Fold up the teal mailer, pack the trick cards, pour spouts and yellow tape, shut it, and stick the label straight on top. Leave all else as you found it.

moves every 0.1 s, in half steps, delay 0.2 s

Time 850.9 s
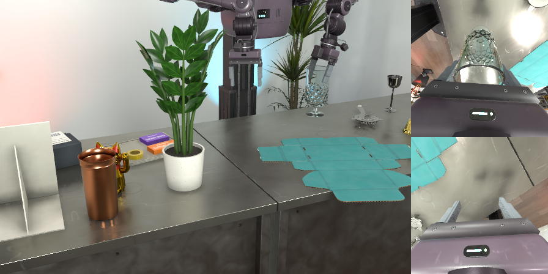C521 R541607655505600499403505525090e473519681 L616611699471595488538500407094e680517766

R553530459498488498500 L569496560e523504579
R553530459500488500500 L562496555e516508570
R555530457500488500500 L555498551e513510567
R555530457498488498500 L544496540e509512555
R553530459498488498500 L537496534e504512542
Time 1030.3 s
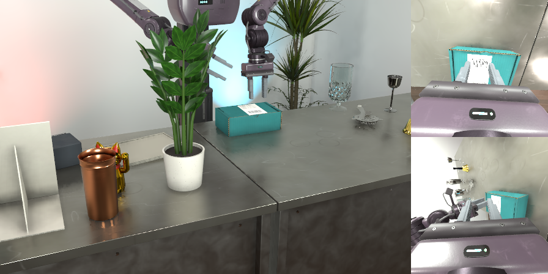C521 R521589634586550512452586483036e412515675 L550618657503600491406500467042e586508714

L503494507
R501498504 L524486520500496500500
L550476535500490502523
L570466547501474506500
L580460558504458509540
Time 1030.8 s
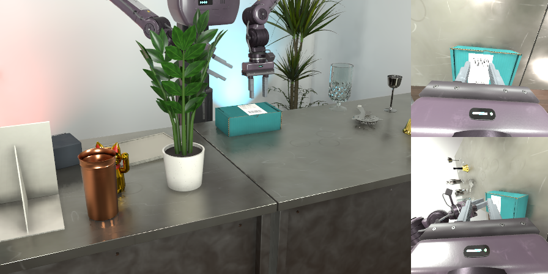C521 R521589634586550512452586483036e412515675 L553616660504599491406500465042e592506717

L592456566506448511540
L599452570507442513540e581480584
L604450574507438513540
L611452578507434513540
L616460581507434515531
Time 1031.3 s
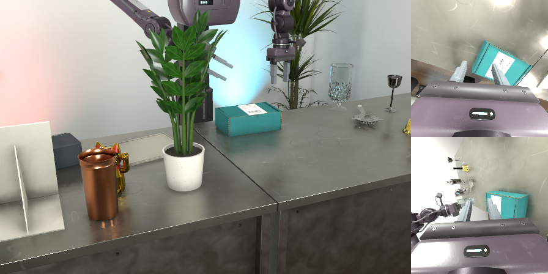C521 R522589634586550512452586483036e412515675 L577604677497600494432494427072e616500741

L620468585507432515500e550510621
L621478587509434515500e534512614
L620486583509434513500
L615492580507436513500
L607496577507442513500
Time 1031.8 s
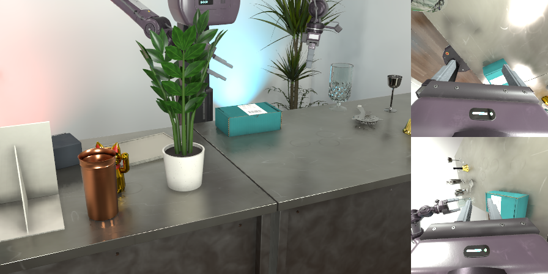C521 R522589634586550512452586483036e412515675 L610595699486599495491494401110e629504776

L597498569506452509500
L587500561505464505500
L575500553504482501500
L559498544502496500500
L531498525
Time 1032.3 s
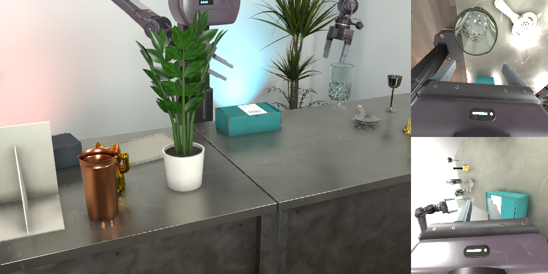C521 R522589634585550512452586483036e412515675 L637595718479597491536499407110e629511794

hold
hold
hold
hold
hold
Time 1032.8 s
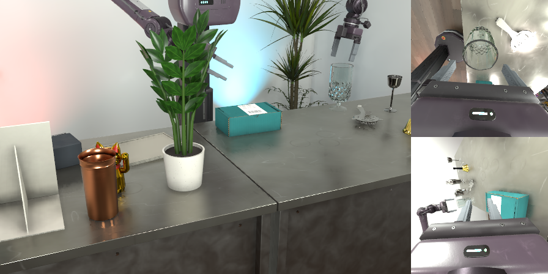C521 R522589634585550512452586483036e412515675 L643595722479597492536500407110e629512795

L496496501
hold
hold
L496498501
hold
L496500503
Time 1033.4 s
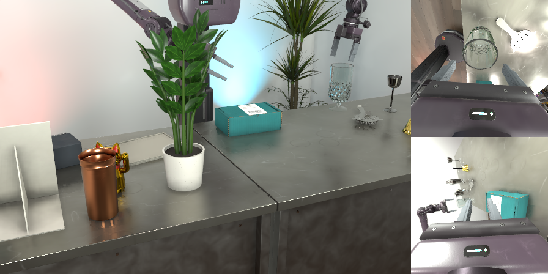C521 R522589634585550512452586483036e412515675 L643595722480598492536500407110e629512795

L499510504
L503524504
L503536504
L501546504
L498550502
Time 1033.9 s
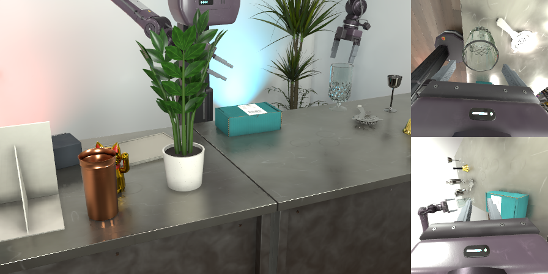C521 R522589634585550512452586483036e412515675 L644599722479598492536500407110e629513794

L498548502
L498540502
L496532503
L496518501
hold
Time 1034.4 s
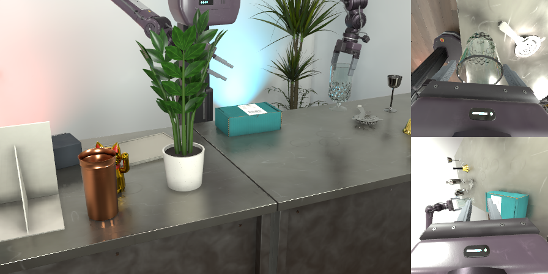C521 R522589634585550512452586483036e412515675 L644612723479598492536500407110e630514791

hold
L496496503500498500497
hold
hold
L498498500500500500497
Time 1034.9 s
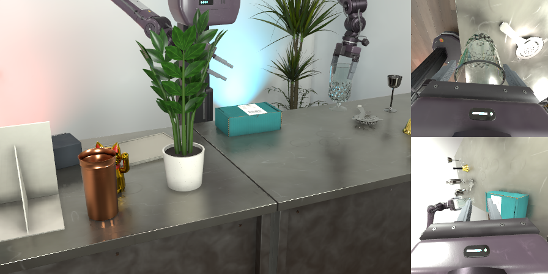C521 R522589634585550512452586483036e412515675 L644613723479598492537500407110e630514791

hold
L498498502500502500497
hold
L496498503500500500497
hold
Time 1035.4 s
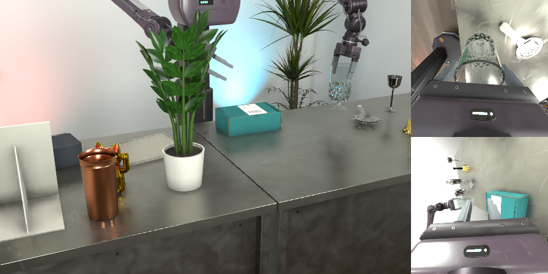C521 R522589634585550512452586483036e412515675 L644613723479597492536500407102e630514791

L498498500500500500497
hold
L496498503500500498497
L496498503
L498498502500500500497
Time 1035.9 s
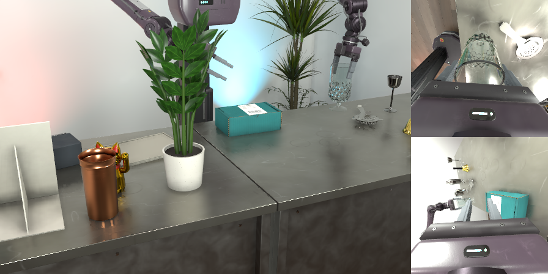C521 R522589634585550512452586483036e412515675 L644613723479597492536500407094e630514791

hold
hold
L496498503
hold
hold
L496490503
